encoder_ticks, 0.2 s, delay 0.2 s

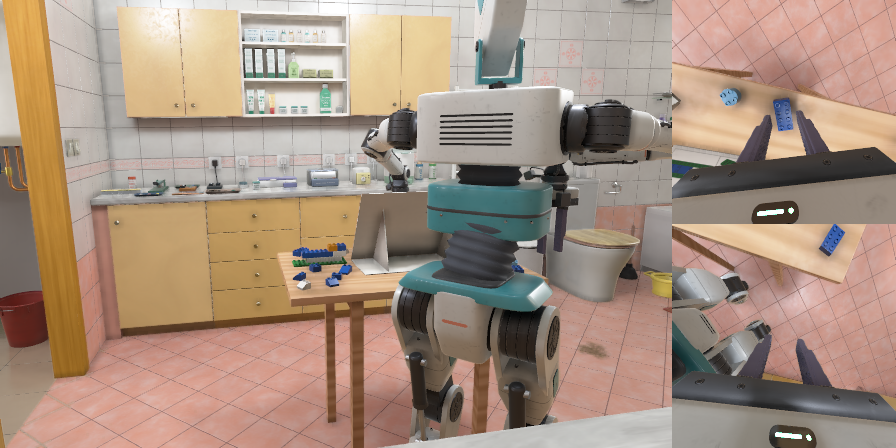R joints 82 33 -99 137 -104 86 49, 259 -100 145, 0 0 -100, 83 -56 0, 46. L joints 80 50 -112 44 108 -65 61, 527 527 44, 0 0 -100, 94 -34 0, 46. Torso joints 385. Base. Camera -1121 -418 475, 78 60 -19, 61 -79 -1
2985,2424,920,3608,863,3024,2604,46,2957,2615,771,2545,3279,1309,2741,46,385,0,0,2048

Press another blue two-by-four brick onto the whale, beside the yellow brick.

2985,2424,920,3609,863,3024,2604,46,2912,2588,787,2494,3291,1329,2717,46,385,0,0,2048
